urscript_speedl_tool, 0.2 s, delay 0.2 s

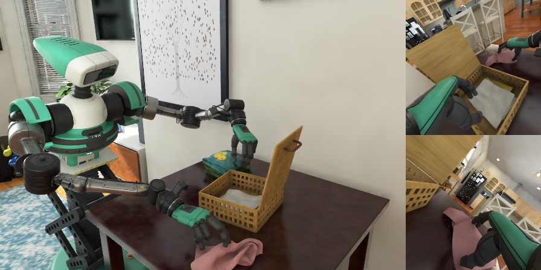R 12 573 749, 42 86 -29, 72 -51 -47, 79, tips 15 0 125, 24 94 126, 7 94 125, -10 40 66, -22 39 59. L 118 465 1072, -17 97 -16, -49 6 87, 36, tips 15 -21 124, 24 -72 125, 7 -72 125, -10 -40 66, -22 -39 60. Camera 1352, -1 32 95, 100 3 0

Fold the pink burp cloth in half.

speedl(in_tool([0.015, -0.068, -0.040, -0.01, 0.06, -0.10]), a=5) # right
rq_move(30) # right
set_thumb([0.000, 0.000, 0.000]) # right
set_index([0.000, 0.000, 0.000]) # right
set_middle([0.000, 0.000, 0.000]) # right
set_ring([0.000, 0.000, 0.000]) # right
set_little([0.000, 0.000, 0.000]) # right
speedl(in_tool([0.000, 0.000, 0.000, 0.00, 0.00, 0.00]), a=5) # left
rq_move(159) # left
set_thumb([0.000, 0.000, 0.000]) # left
set_index([0.000, 0.000, 0.000]) # left
set_middle([0.000, 0.000, 0.000]) # left
set_ring([0.000, 0.000, 0.000]) # left
set_little([0.000, 0.000, 0.000]) # left
